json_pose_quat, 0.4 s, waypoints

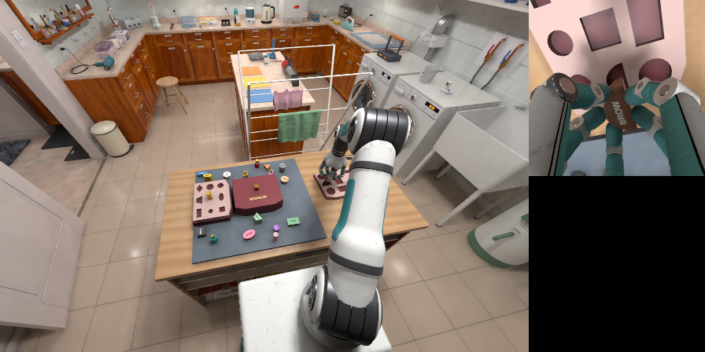R 606 -275 84, -1 1 -100, -39 92 1, 30, tips 0 -24 146, 22 -4 145, 15 15 145, -16 17 146, -17 -7 145. Base. Camera 20 170 839, 64 -12 -76, -19 -98 0
{"arm": {"position": [0.606, -0.275, 0.084], "rotation": [0.002, 0.198, -0.980, -0.005], "gripper": 0.030, "thumb": [0.000, -0.024, 0.146], "index": [0.022, -0.004, 0.145], "middle": [0.015, 0.015, 0.145], "ring": [-0.016, 0.017, 0.146], "little": [-0.017, -0.007, 0.145]}, "base": [0.000, 0.000, 0.000]}

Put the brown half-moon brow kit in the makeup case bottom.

{"arm": {"position": [0.606, -0.275, 0.053], "rotation": [0.001, 0.185, -0.983, -0.009], "gripper": 0.015, "thumb": [0.000, -0.013, 0.140], "index": [0.007, -0.011, 0.139], "middle": [-0.001, 0.014, 0.140], "ring": [0.002, 0.012, 0.138], "little": [-0.012, -0.007, 0.142]}}
